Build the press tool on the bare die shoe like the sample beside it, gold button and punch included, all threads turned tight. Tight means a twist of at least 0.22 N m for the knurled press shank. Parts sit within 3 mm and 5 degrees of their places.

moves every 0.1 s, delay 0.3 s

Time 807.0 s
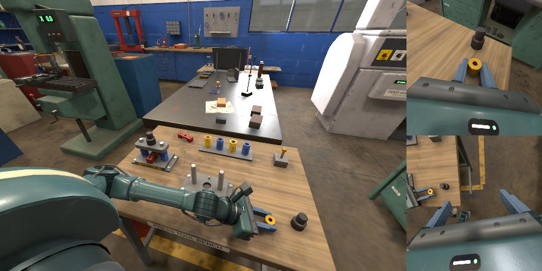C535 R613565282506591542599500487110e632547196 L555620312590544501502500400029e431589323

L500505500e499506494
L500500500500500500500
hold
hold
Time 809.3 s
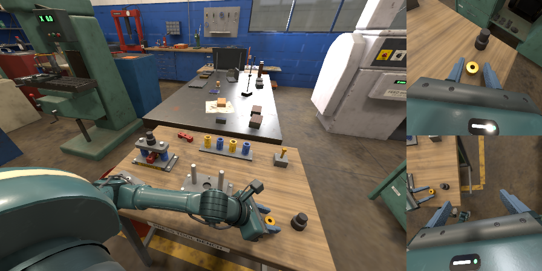C535 R613565282506591542599500487110e632547196 L554616312577561517521500402044e440597319

L498497500496487512500
L497496500495487512506
L497496500494488512500
L498497500494488512500e531492506
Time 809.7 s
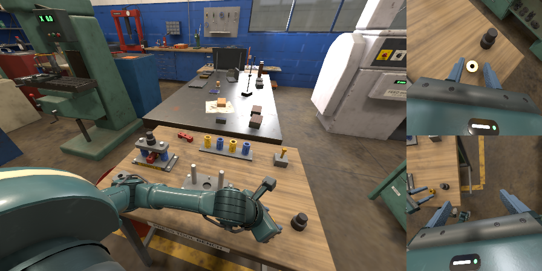C535 R613565282506591542599500487110e632547196 L553614312561575526539500408044e453598320

L498496500494489511500e527486511
L497496500495490509500e522484512
L497498499497494506500e512487510
hold
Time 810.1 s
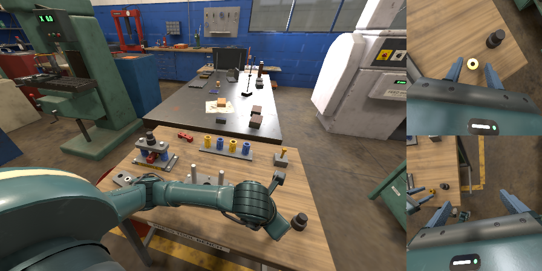C535 R613565282506591542599500487110e632547196 L552613312543586528554500416050e465595323

hold
L500500501e499497502
Le499497502
hold
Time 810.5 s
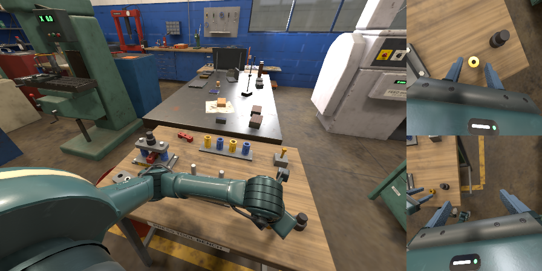C535 R613565282506591542599500487110e632547196 L552612311537589527558501419050e468591325

hold
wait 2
L502503501e500498502
L504507502e499496504
L504512502500499499500e497494505
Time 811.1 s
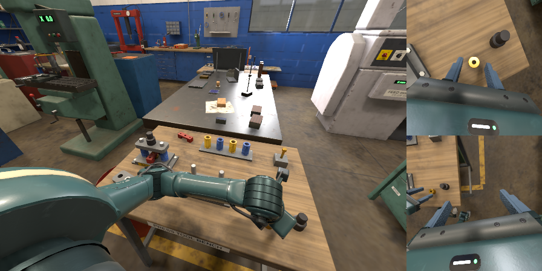C535 R613565282506591542599500487110e632547196 L552612312537589527558501419050e468591326

L503516502e495498503
L502514501
L501510500
hold
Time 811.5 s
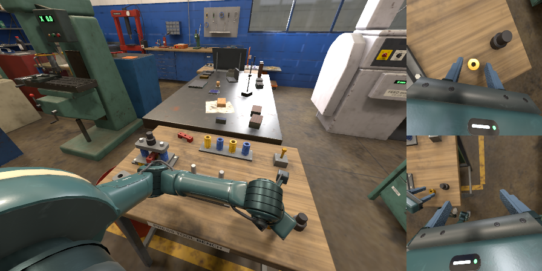C535 R613565282506591542599500487110e632547196 L553617313538588528559500419050e467589327

hold
L500500500
L500500500499500500470
hold
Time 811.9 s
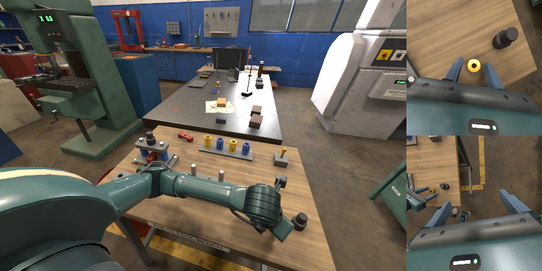C535 R613565282506591542599500487110e632547196 L553619313538588528559500419050e466590327

hold
hold
hold
hold
hold
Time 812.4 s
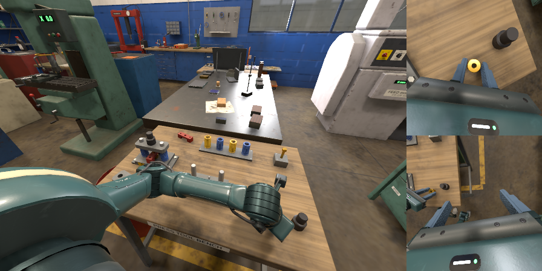C535 R613565282506591542599500487110e632547196 L553619313538588527559499419029e466590327

hold
L500495500
L499490500
L496480503e501489508
L491472506501498500500e499479515
L482464512501494500500e493468522
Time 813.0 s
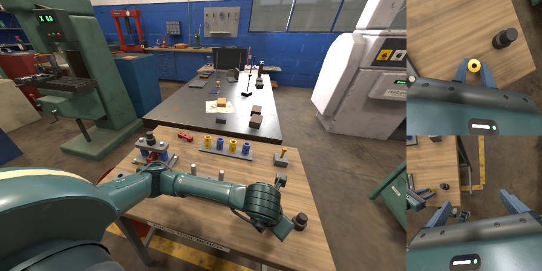C535 R613565282506591542599500487110e632547196 L553617313538588527559499419028e467589327

L474460517500491500500e487463523
L469459521500490500500e480459522
L467460522500489501500e477462518
L466461523500489501500e474459515
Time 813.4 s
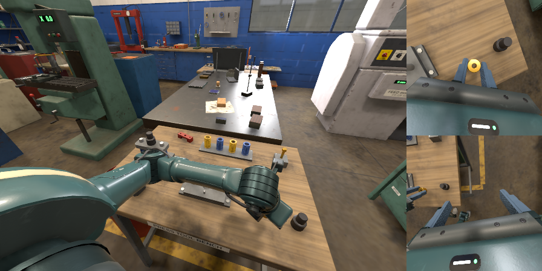C535 R613565282506591542599500487110e632547196 L548605316537588530563500423028e466582332

L465461523500489500500e467454513
L465461524500489500500e466457508
L464463524500488500500e463461503
L463468525499488501500e462469498
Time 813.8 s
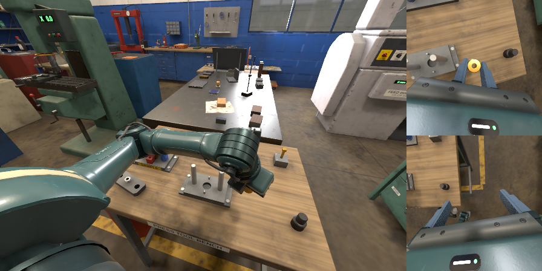C535 R613565282506591542599500487110e632547195 L534589325532588535574500433028e456565340

L461477526500489500500e460481492
L464503524500489500500e459500489
L471529520500489500500e465511487
L481546514500489500500
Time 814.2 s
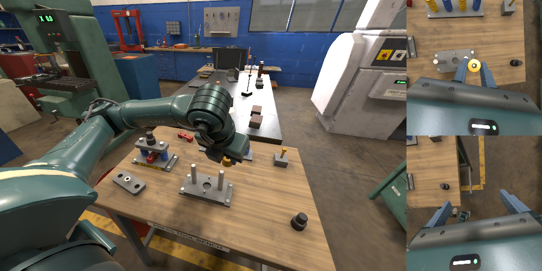C535 R613565282506591542599500487110e632547196 L517573337525588540585499448028e436548341

L489552509500489500500
L494554504500490500500
L497550503500491500500
L498540501500494500500
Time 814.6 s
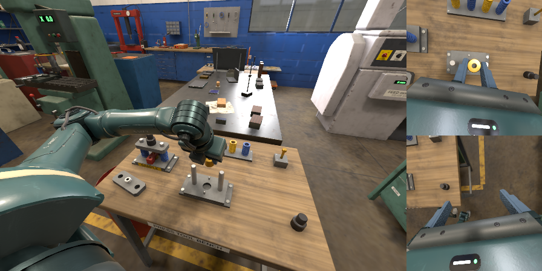C535 R613565282506591542599500487110e632547195 L508590343518588543593499462028e426555336

L499530500
L500518500
L501509500
L501503500
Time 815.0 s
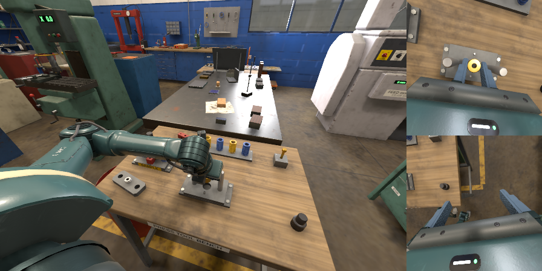C535 R613565282506591542599500487110e632547195 L506608344514588545596500471028e425562334

L500502499
hold
hold
hold
